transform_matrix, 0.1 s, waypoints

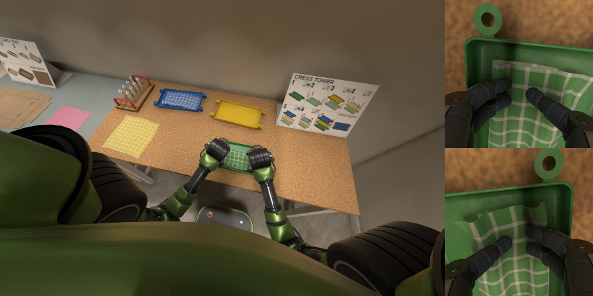R 416 -76 22, -1 0 -100, -100 2 1, 15, tips 0 -16 145, 12 16 147, -12 15 146. L 417 92 22, -1 0 -100, 100 0 -1, 16, tips 0 17 145, 12 -16 147, -12 -16 147. Base. Camera 93 14 775, 45 10 -89, 22 -97 0
right matrix: -0.018 -1.000 -0.012 0.416 -1.000 0.018 -0.002 -0.076 0.002 0.012 -1.000 0.022; gripper: 0.015; thumb: 0.000 -0.016 0.145; index: 0.012 0.016 0.147; middle: -0.012 0.015 0.146
left matrix: -0.004 1.000 -0.012 0.417 1.000 0.004 0.000 0.092 0.000 -0.012 -1.000 0.022; gripper: 0.016; thumb: 0.000 0.017 0.145; index: 0.012 -0.016 0.147; middle: -0.012 -0.016 0.147
base: 0.000 0.000 0.000

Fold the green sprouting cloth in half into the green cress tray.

right matrix: -0.018 -1.000 -0.021 0.428 -1.000 0.018 0.004 -0.076 -0.004 0.021 -1.000 0.021; thumb: 0.000 -0.017 0.146
left matrix: -0.004 1.000 -0.017 0.430 1.000 0.004 -0.003 0.092 -0.003 -0.017 -1.000 0.022; thumb: 0.000 0.017 0.146
